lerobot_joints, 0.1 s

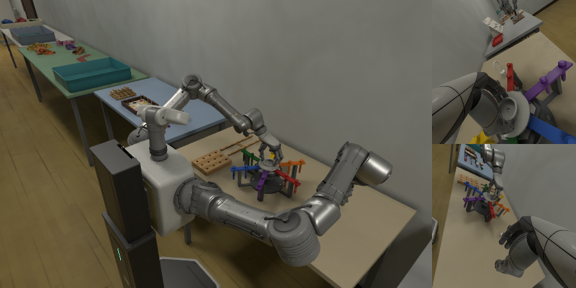R joints 63 115 -49 104 138 -71 -40, 474 -519 247, 0 0 -100, 64 77 0, 34, tips 14 26 134, 26 76 135, 7 75 136, -11 43 71. L joints 112 40 -98 109 94 -33 26, 584 -107 136, 0 1 -100, -36 93 1, 47, tips 13 -17 134, 26 -81 136, 7 -80 135, -12 -46 61. Torso joints 563. Base. Camera -362 -841 952, 54 66 -52, 77 -64 -1
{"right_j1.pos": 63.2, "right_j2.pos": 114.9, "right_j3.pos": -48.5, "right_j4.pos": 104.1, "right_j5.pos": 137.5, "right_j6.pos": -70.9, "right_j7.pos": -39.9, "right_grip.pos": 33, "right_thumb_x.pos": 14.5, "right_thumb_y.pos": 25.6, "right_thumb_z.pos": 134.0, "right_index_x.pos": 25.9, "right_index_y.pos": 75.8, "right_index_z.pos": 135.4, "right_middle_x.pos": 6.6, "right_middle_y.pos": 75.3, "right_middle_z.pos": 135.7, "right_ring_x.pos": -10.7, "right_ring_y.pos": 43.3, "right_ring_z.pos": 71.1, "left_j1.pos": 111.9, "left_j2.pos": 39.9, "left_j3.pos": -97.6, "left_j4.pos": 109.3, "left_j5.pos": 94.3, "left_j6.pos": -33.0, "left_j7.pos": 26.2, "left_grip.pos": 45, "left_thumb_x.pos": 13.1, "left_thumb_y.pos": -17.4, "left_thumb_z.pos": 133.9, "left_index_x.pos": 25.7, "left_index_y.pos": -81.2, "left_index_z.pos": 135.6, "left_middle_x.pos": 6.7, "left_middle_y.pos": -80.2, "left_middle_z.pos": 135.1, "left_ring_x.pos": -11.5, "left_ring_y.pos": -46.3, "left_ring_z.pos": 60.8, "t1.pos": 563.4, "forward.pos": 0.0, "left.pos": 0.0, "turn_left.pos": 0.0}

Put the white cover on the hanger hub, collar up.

{"right_j1.pos": 63.2, "right_j2.pos": 114.9, "right_j3.pos": -48.5, "right_j4.pos": 104.1, "right_j5.pos": 137.5, "right_j6.pos": -70.9, "right_j7.pos": -39.9, "right_grip.pos": 32, "right_thumb_x.pos": 14.5, "right_thumb_y.pos": 25.4, "right_thumb_z.pos": 134.0, "right_index_x.pos": 25.9, "right_index_y.pos": 75.8, "right_index_z.pos": 135.4, "right_middle_x.pos": 6.6, "right_middle_y.pos": 75.4, "right_middle_z.pos": 135.6, "right_ring_x.pos": -10.7, "right_ring_y.pos": 43.3, "right_ring_z.pos": 70.8, "left_j1.pos": 111.5, "left_j2.pos": 39.8, "left_j3.pos": -97.9, "left_j4.pos": 109.3, "left_j5.pos": 93.7, "left_j6.pos": -32.7, "left_j7.pos": 26.5, "left_grip.pos": 31, "left_thumb_x.pos": 11.1, "left_thumb_y.pos": -31.4, "left_thumb_z.pos": 131.9, "left_index_x.pos": 24.8, "left_index_y.pos": -74.4, "left_index_z.pos": 134.6, "left_middle_x.pos": 6.7, "left_middle_y.pos": -74.4, "left_middle_z.pos": 133.3, "left_ring_x.pos": -11.6, "left_ring_y.pos": -46.3, "left_ring_z.pos": 60.7, "t1.pos": 563.4, "forward.pos": 0.0, "left.pos": 0.0, "turn_left.pos": 0.0}
